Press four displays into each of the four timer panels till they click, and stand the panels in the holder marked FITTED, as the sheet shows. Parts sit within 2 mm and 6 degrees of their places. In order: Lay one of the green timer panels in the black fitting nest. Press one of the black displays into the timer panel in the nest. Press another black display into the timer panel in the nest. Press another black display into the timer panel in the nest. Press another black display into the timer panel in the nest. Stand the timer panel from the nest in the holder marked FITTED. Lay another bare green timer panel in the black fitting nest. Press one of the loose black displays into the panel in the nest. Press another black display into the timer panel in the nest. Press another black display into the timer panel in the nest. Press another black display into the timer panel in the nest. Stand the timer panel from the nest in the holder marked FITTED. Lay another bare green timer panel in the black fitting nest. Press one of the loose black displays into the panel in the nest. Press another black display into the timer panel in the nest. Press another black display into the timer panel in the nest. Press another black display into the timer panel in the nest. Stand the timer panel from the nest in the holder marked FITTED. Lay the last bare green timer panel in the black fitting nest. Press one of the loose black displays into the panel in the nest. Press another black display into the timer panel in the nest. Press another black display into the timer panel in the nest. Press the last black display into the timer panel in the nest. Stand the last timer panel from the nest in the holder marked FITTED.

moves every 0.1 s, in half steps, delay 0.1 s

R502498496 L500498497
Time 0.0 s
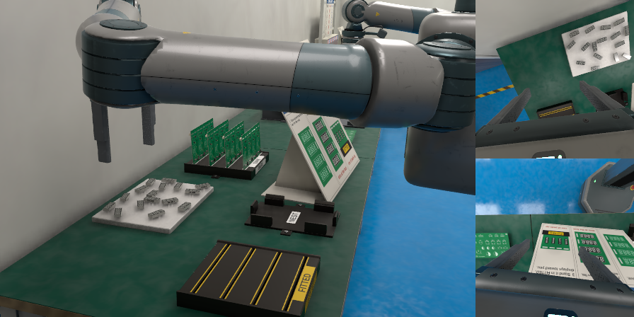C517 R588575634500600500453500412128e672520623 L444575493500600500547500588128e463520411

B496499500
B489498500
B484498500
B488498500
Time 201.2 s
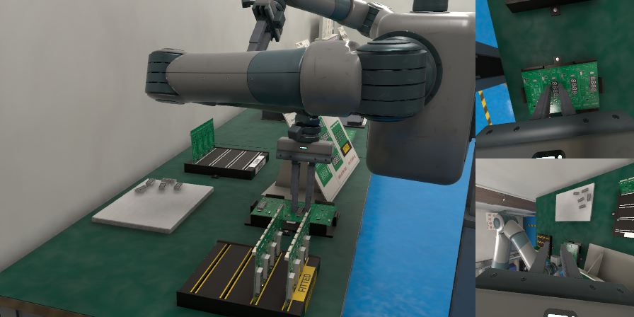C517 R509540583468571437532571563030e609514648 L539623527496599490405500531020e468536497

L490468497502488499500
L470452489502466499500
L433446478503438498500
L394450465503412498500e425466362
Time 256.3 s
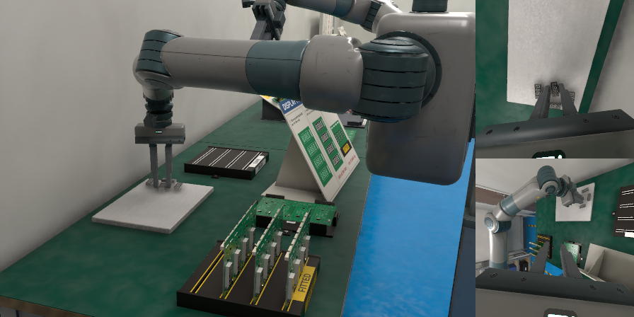C517 R509540583468571437532571563030e611510648 L448624572500600500400500501024e465528493

hold
L500498497500500500476
hold
hold
hold
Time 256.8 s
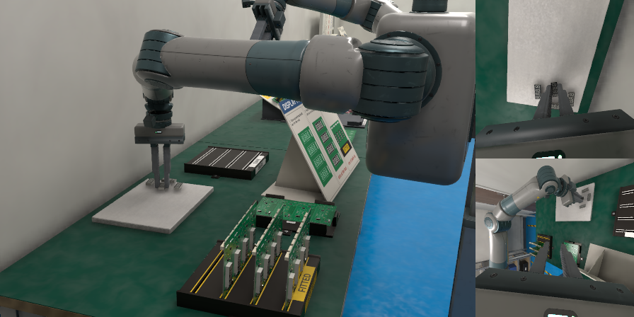C517 R509540583468571437532571563030e611510648 L448624572500600500400500501015e465528493

L502490499
L503480498
L510462493500502500500
L521446485503504500500e491454484
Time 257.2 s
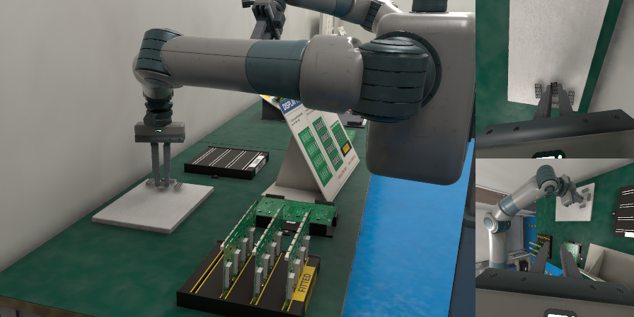C517 R509540583468571437532571563030e611510648 L449622572500600500400500501015e465526493

L548442471503508500500
L583450451504512499500
L611466436503514498500
L627480427503516498500
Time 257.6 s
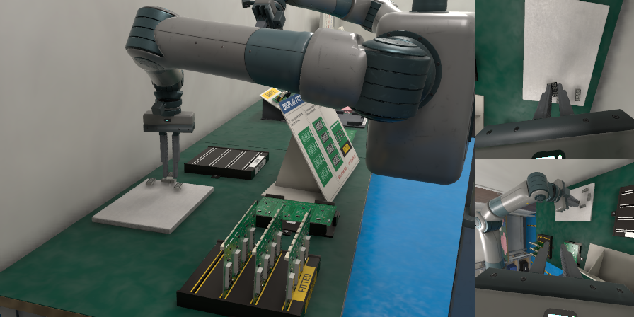C517 R509540583468571437532571563030e611510648 L460614566499600502400499507015e462514485

L632492424503516498500
L634496423503516498500
L635498421503516498500e497464475
L637498423503516498500e501466484
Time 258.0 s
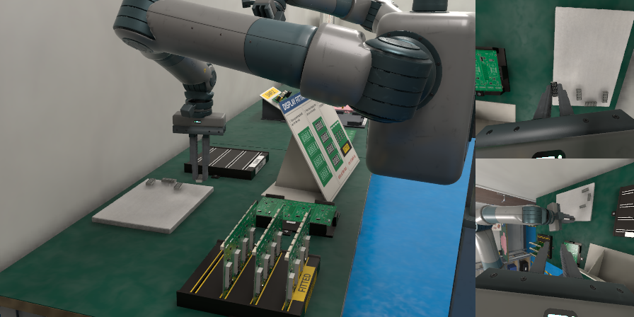C517 R509540583468571437532571563030e611510648 L484613553500600505401499517015e460507478

L637498423503516498500e505470494
L635500421502516496500e506478501
L627506427502516496500e507490510
L610516437502514496500e508502519
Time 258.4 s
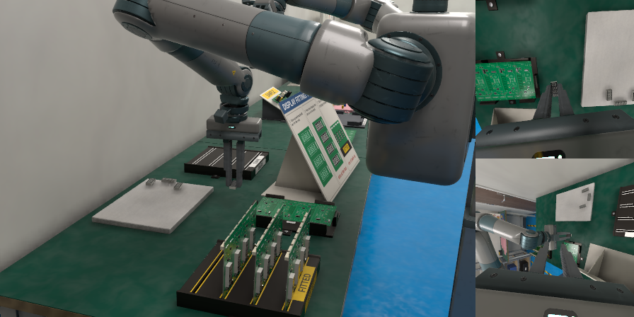C517 R509540583468571437532571563030e611510648 L504613542501600507403499525015e461502478

L585526450503510498500
L557532467502508499500
L533528481
L515522490
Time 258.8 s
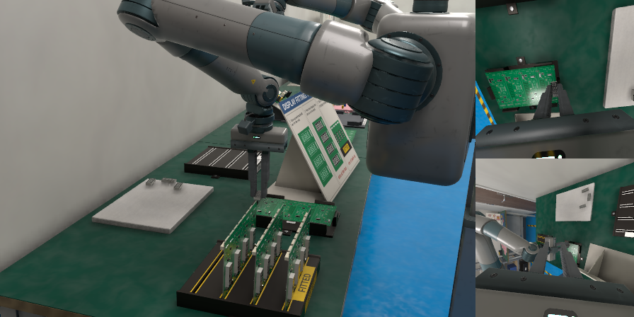C517 R509540583468571437532571563030e611510648 L515618536502600508405500530015e462504481

L505512494502502499500
L502506496
hold
hold
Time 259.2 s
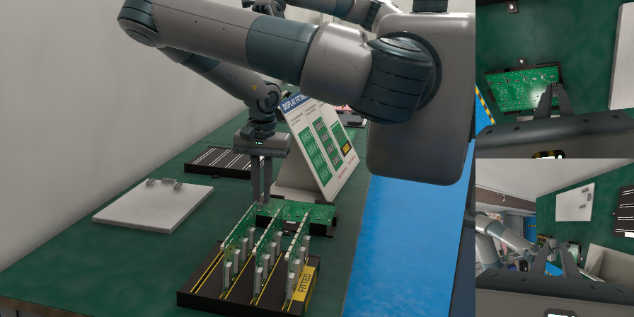C517 R509540583468571437532571563030e611510648 L515619535503600509405500531015e462506481

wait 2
L502508496
L502516496503498498500
L504518495
hold
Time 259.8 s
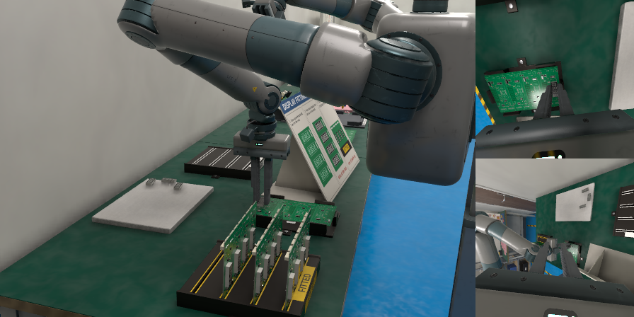C517 R509540583468571437532571563030e611510648 L516621535503600509405500530015e461508481

L504504495
L507504495
L510504493
L513504491
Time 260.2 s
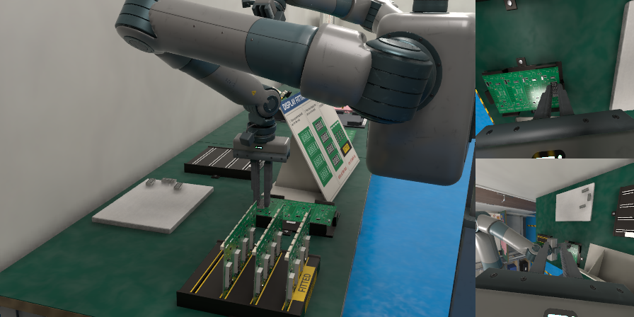C517 R509540583468571437532571563030e611510648 L516621535503599510405500530015e461508481

L510504490
L505502489
L501504487499502498500
L500504486
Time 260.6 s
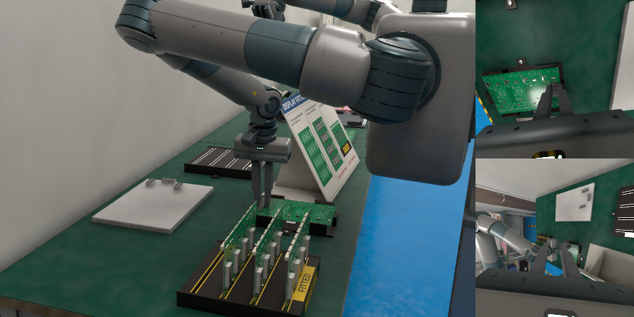C517 R509540583468571437532571563030e611510648 L516622535503599511405499530015e460509480

L499506488496500501500
L503508493491500501500
L502508496485500503500
L502506496483502504500e522492541
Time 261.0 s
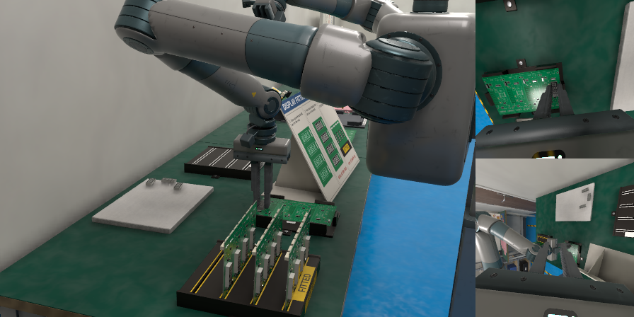C517 R509540583468571437532571563030e611510648 L516622535502600509405500530015e461509482

L502506496
hold
hold
hold
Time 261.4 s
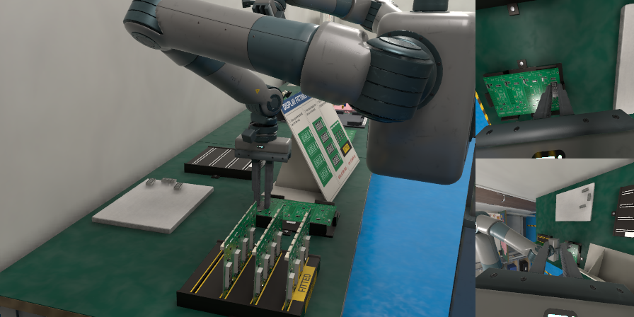C517 R509540582468571437532571563030e611510648 L516622535501600503405500531015e463507486

hold
L502508496498502501500
L504510495
L504512495
L504512495
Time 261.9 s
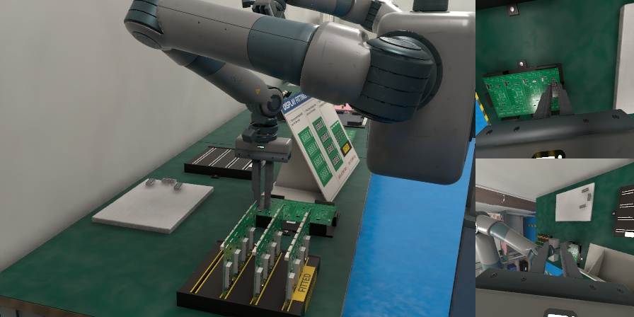C517 R509540583468571437532571563030e611510648 L516623535500600502405499531015e464507486

L504514495
L504512495
L504508495
L504502495
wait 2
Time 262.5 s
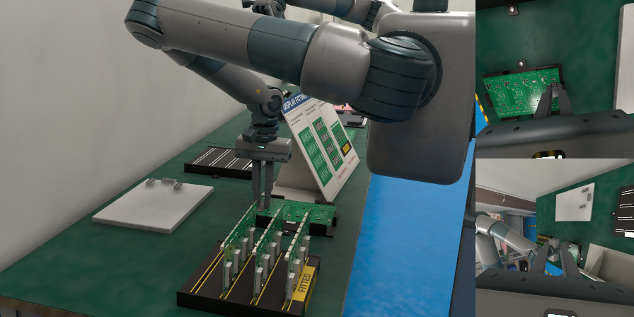C517 R509540583468571437532571563030e611510648 L516623535500600502405499531015e464507486

hold
L504502495499500498510
L504502495499500498505
L497500500
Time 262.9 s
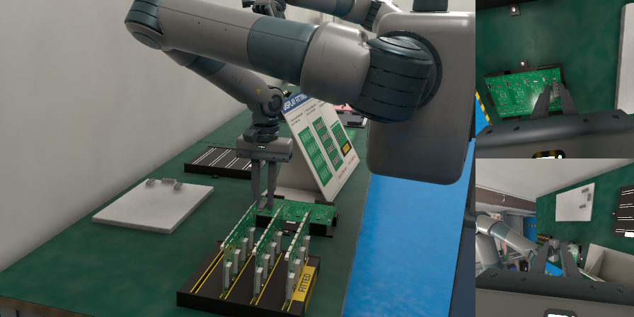C517 R510540582468571437532571563030e611510648 L516623534500600502405500531020e464508486

L500492497
L499480498500498500500
L487466502500478500500
L471458508497454500500e498470480
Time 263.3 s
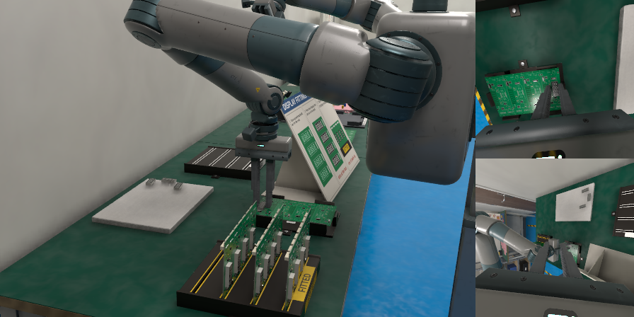C517 R509540583468571437532571563030e611510648 L515619535501600501403500525020e463506485

L443462520497424500500e492476471
L420470529496402498500e489484466
L402480538498388497500e483496463
L396488539498382497500
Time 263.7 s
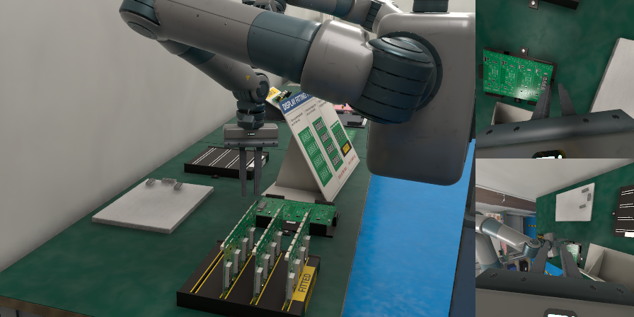C517 R509540583468571437532571563030e611510648 L504615539502600500402501479020e462502480

L394494541498382497500
L395496542499382496500
L396496547499382496500
L395496549501382494500e495512496
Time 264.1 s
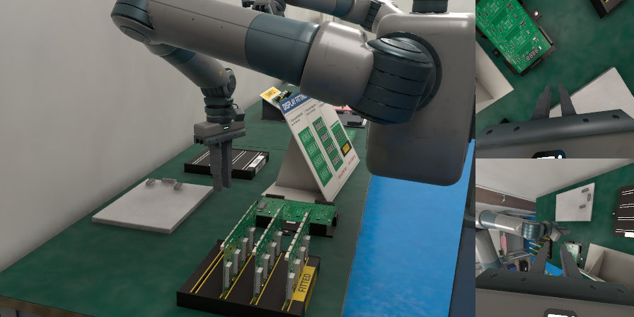C517 R509540583468571437532571563030e611510648 L486614547505600501438503422020e460505476

L399496554502382496500e501512512
L399496559503382498500
L403494564503382498500
L405494567503382498500
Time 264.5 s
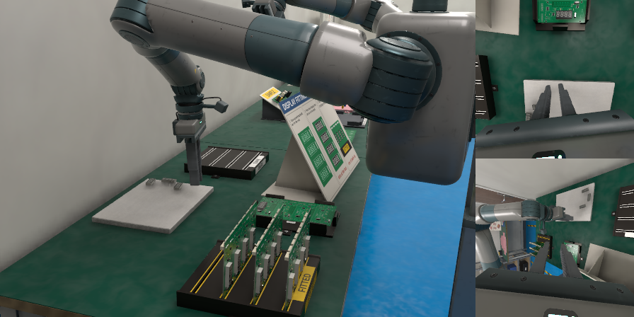C517 R509540583468571437532571563030e611510648 L467614558506600505510505401020e460507478

L405494570504382499500
L407496573504382499500
L408496575507382500500
L410498573508384501500
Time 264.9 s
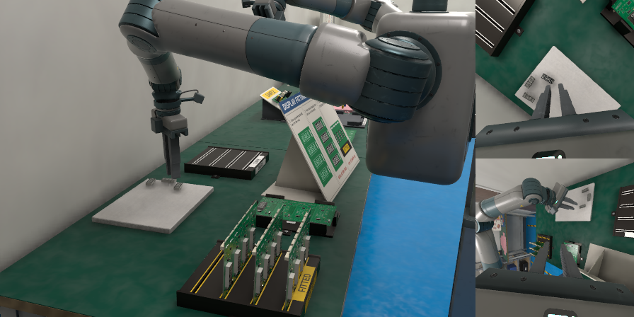C517 R509540583468571437532571563030e611510648 L452614570502599510571506430020e463510486

L419502565507396503500
L432504556505410504500
L450510540504432502500
L466512529504450502500
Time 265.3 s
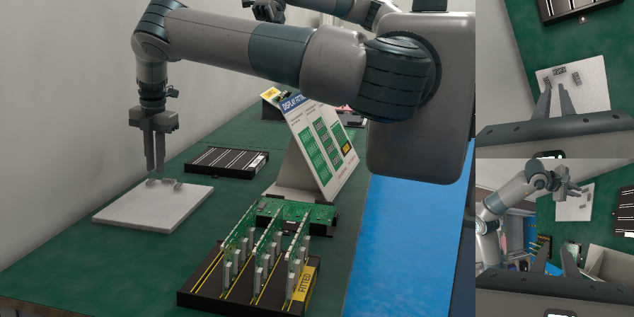C517 R509540583468571437532571563030e611510648 L441615579496599511595507469020e468515495

L480510514502470503500
L491508504501482502500
L497504500501492502500
hold
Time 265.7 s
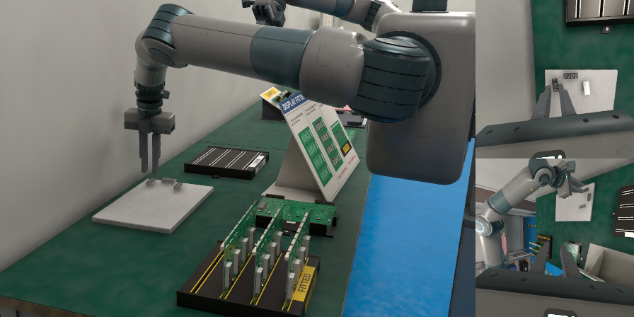C517 R509540583468571437532571563030e611510648 L439616581494599512598508483020e469517498

hold
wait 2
L503518498500498500504
L503536498
L503542498
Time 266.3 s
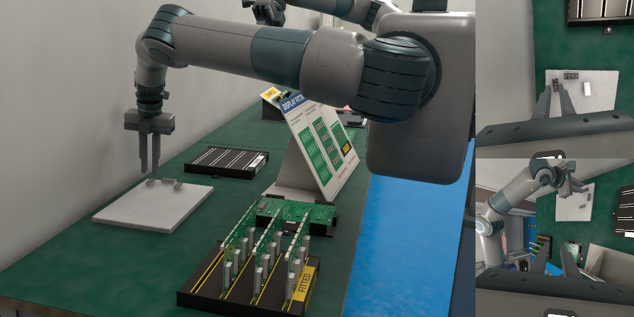C517 R509540583468571437532571563030e611510648 L439618581493599512598508483024e469519499

L502532499
L500520497
L500510497
hold
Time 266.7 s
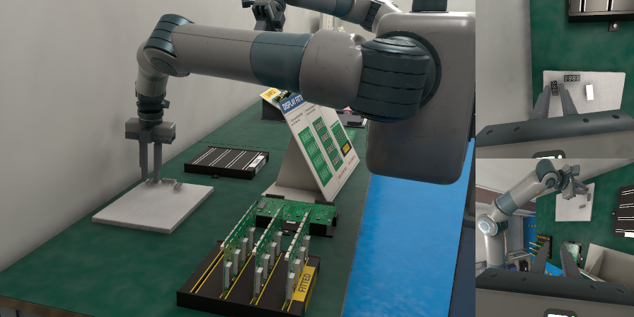C517 R509540583468571437532571563030e611510648 L439624581493599512598508484024e470522499

hold
hold
L503498498500500500476
hold
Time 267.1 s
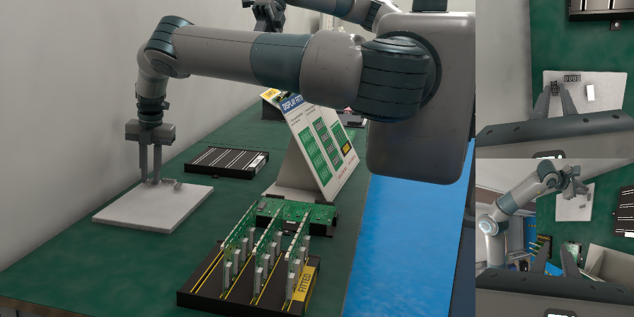C517 R509540583468571437532571563030e611510648 L439624581493599512598508484015e470522499

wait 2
L500496497
L501486494
L503474493500504500500
L509458489500524500500
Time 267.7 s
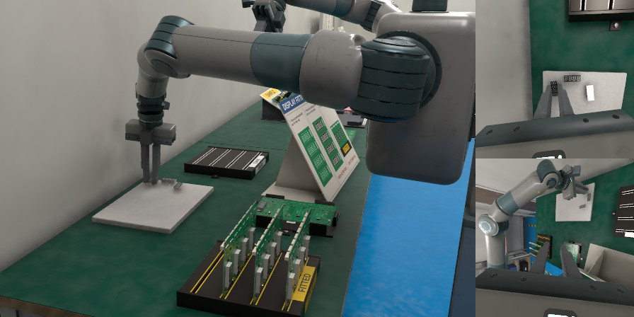C517 R509540583468571437532571563030e611510648 L439623581493599511598508484015e470521499

L518450480500548500500
L537450459497576500500
L555456439496598498500
L568468423496612498500
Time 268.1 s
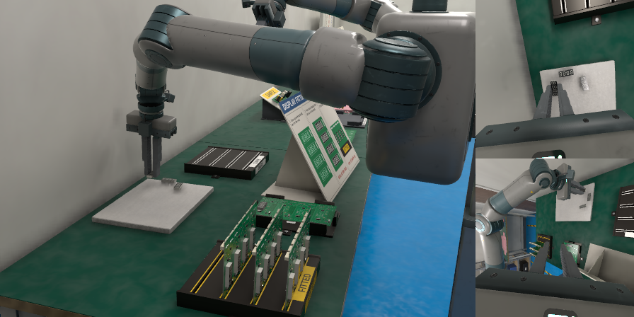C517 R509540583468571437532571563030e611510648 L442616577496599512589509456015e466514492

L573480416496618498500e466476431
L576490414494620499500
L578496413494620499500
L577498411494620502500
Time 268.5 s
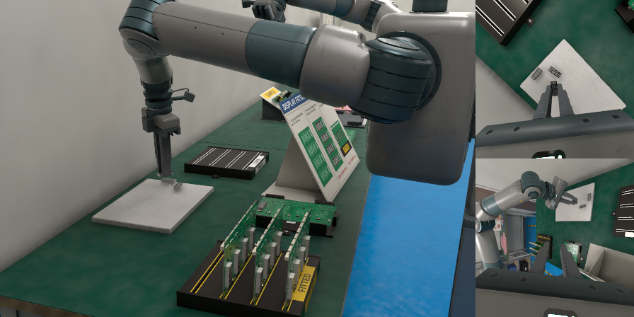C517 R509540582468571437532571563030e611510648 L454613564504600509542507410015e460509480

L577498411496620501500
L575498413497620502500
L576498414497620502500
L578498416498620504500e490488465
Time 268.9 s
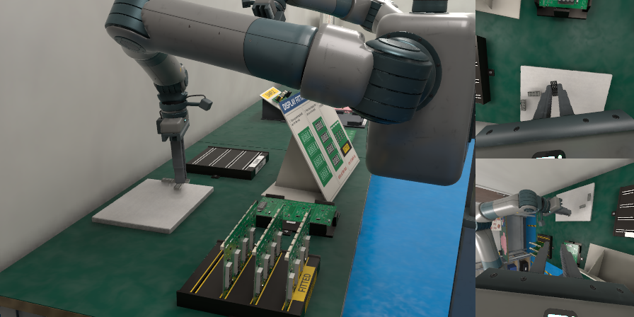C517 R509540583468571437532571563030e611510648 L467613550506600503475505403015e457507471

L580498419498618504500
L583498424498618504500
L584498428498618504500
L590498437500620503500
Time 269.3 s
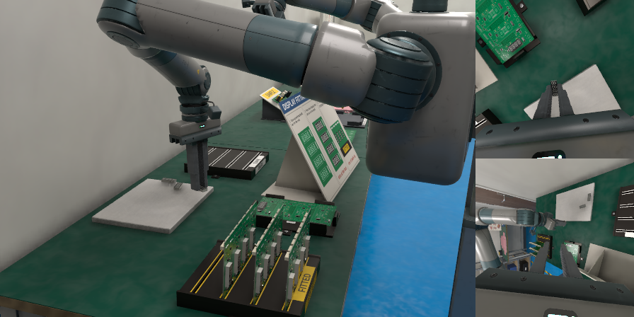C517 R509540583468571437532571563030e611510648 L480613537504600499419502441015e456505466

L593498444501620502500e505492507
L601498456501616502500e509488520
L610498469501606502500e516488540
L628500488501574502500
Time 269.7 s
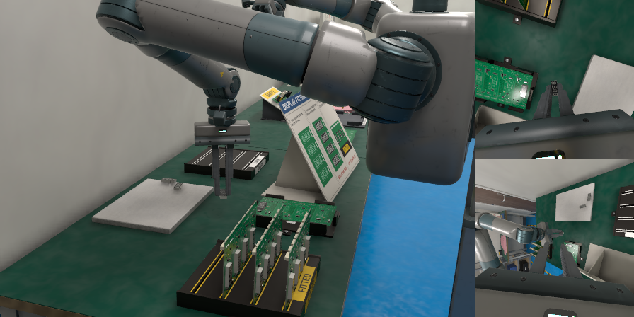C517 R509540582468571437532571563030e611510648 L496613529500600498400500506015e457502469

L643502504500540500500
L637510514
L619520516
L586528510
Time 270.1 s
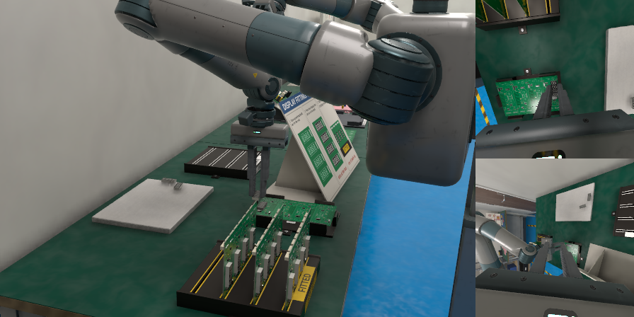C517 R510540583468571437532571563030e611510648 L518614530499600498405499530015e464504485

L553532506
L528526502e510522527
L513518501
hold
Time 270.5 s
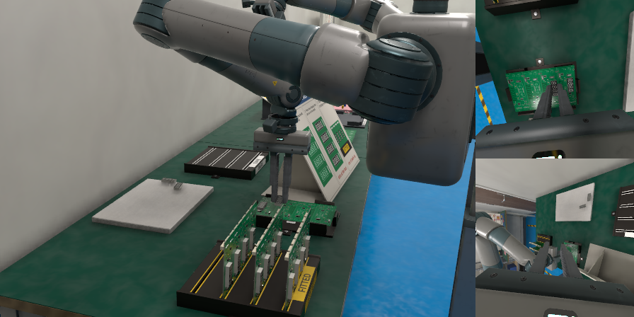C517 R509540582468571437532571563030e611510648 L527619531499600498405500530015e467508492

L503504498
hold
hold
hold
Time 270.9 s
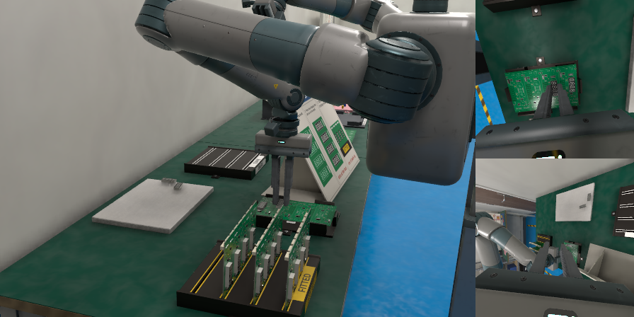C517 R509540583468571437532571563030e611510648 L527619531499600498405500530015e467509492

L500506500504500499500
L500514500506500498500
L500514500506500498500
L502508499
L504502499
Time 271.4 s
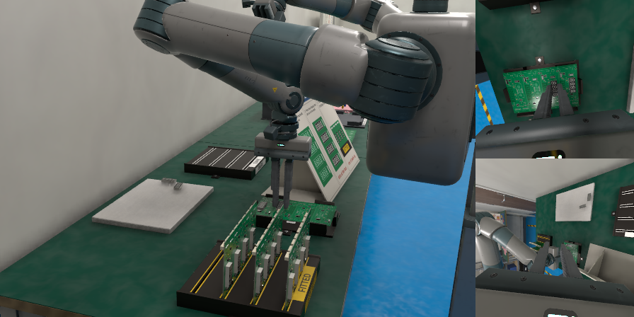C517 R509540583468571437532571563030e611510648 L527621532500600500405500530015e466511491

L506502498
L509502496
L511502495
L507502493
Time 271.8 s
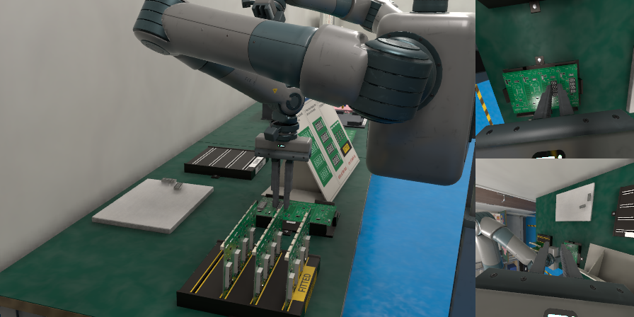C517 R509540583468571437532571563030e611510648 L528621532500600501405499530015e466511492

L503502490
L499502488
L498502487
L497504490496500501500
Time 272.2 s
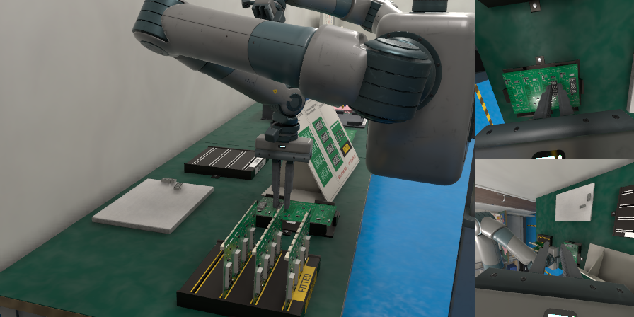C517 R509540583468571437532571563030e611510648 L527622531500600502405499530015e466511491

L500506493492500503500
L499508496486500505500
L500508497483502504500
hold
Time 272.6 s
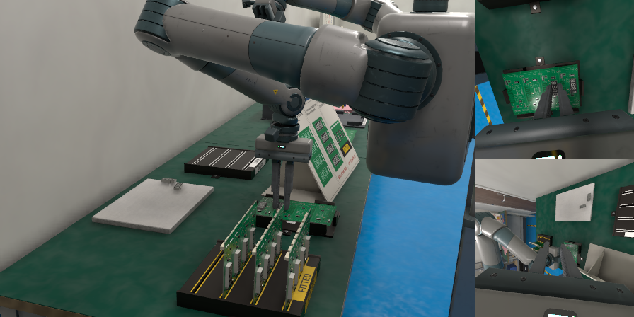C517 R510540583468571437532571563030e611510648 L527622531499600497405500530015e468511494

hold
L500504497498500501500
hold
hold
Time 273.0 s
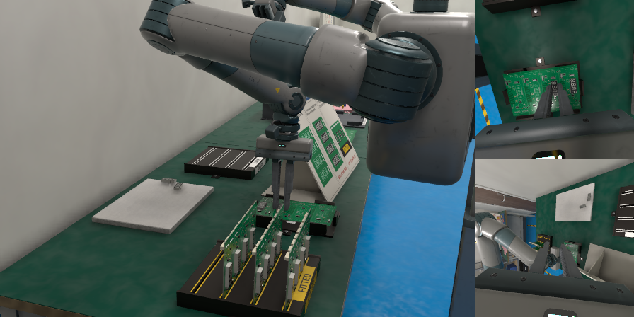C517 R509540582468571437532571563030e611510648 L527622531498600493405500531015e469511496

hold
L502506496
L502510496500502500500
L502512496
L502512496e501506504
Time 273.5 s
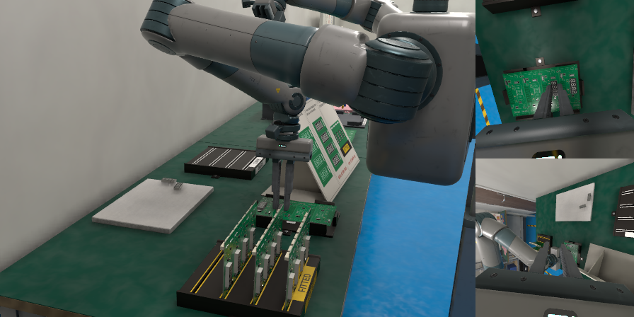C517 R509540583468571437532571563030e611510648 L527623531498600493405500531015e469511496

hold
hold
L502506496
L502502496
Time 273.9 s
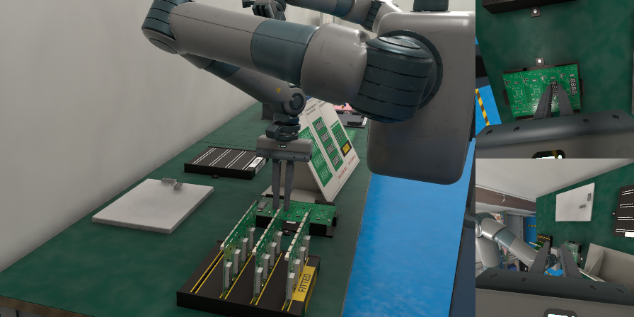C517 R509540583468571437532571563030e611510648 L527623531497600493405500531015e469510497

L502500496
hold
hold
L502500496500502500510
L502500496500502500505
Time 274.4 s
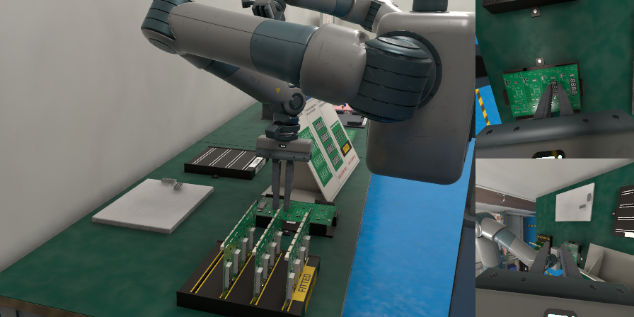C517 R509540583468571437532571563030e611510648 L527623531498600493405500531015e469511496

hold
hold
hold
L500490500
L497478500
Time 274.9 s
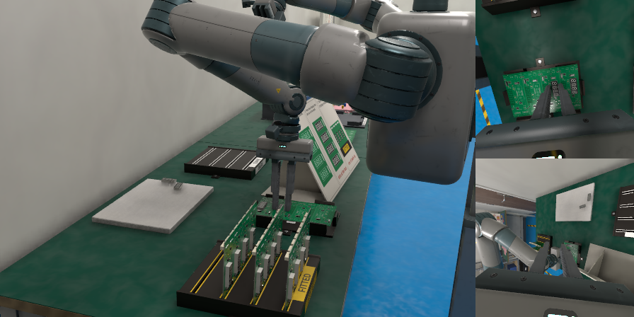C517 R509540583468571437532571563030e611510648 L527623531498600492405500532020e469510496

L479460495
L453446492
L412444486
L375450483500496500500e454458393
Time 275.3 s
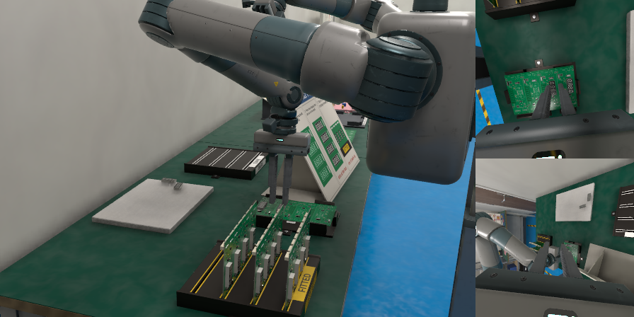C517 R510540583468571437532571563030e611510648 L523616531497600493405500532020e466505489

L352462495502476499500
L343472513503454500500
L350482545504430499500
L358490573506416501500e485516476
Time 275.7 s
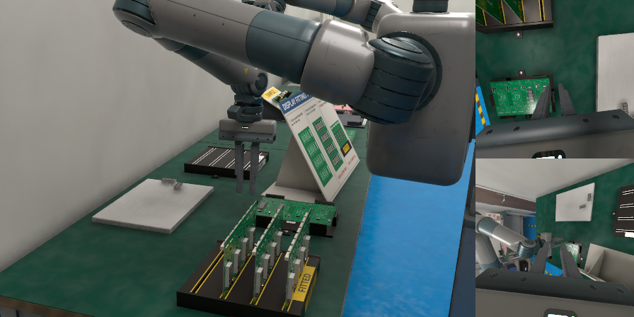C517 R509540582468571437532571563030e611510648 L499610531499600493401500517020e459502472

L371496598506406501500e500524517
L380502614505402504500
L391506626505400504500
L398508633506400505500
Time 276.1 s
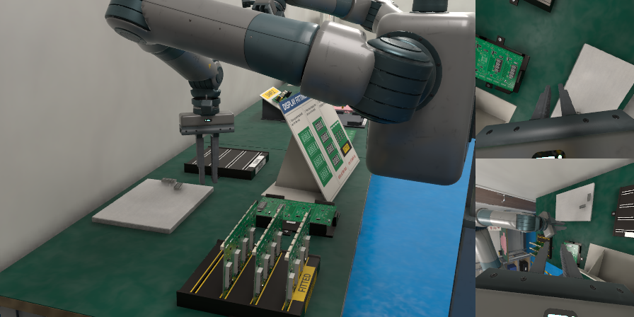C517 R509540583468571437532571563030e611510648 L477610547502600496406501465020e459506477

L403510637506402505500
L408510636506404508500
L418512624506412508500
L433516606505424507500
